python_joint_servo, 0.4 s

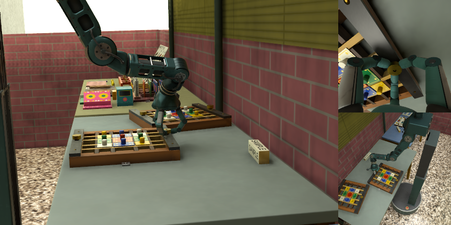R joints -5 19 62 37 -96 69, 446 99 45, -1 -1 -100, 42 -91 1, 23, tips 0 -20 135, 17 10 134, -17 10 135. Torso joints 828. Base. Camera 117 -1516 438, 20 96 -19, 98 -21 -3
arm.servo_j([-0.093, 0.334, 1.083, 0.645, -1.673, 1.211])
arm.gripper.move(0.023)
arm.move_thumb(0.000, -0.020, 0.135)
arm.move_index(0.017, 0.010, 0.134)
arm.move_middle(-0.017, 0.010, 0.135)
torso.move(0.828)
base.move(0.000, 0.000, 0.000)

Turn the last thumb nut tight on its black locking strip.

arm.servo_j([-0.106, 0.120, 1.395, 0.625, -1.171, 1.991])
arm.gripper.move(0.008)
arm.move_thumb(0.000, -0.010, 0.129)
arm.move_index(0.004, 0.002, 0.125)
arm.move_middle(-0.004, 0.002, 0.124)
